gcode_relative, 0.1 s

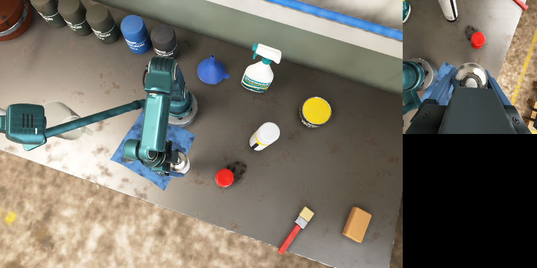R 218 -80 1093, 19 34 -92, 87 -49 1, 66. Camera 322 -69 1913, -19 10 -98, 44 90 1

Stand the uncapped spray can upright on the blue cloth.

G91 G1 X-14.1 Y-13.3 Z-11.9 A0.0 B0.1 C-2.2 S55.5
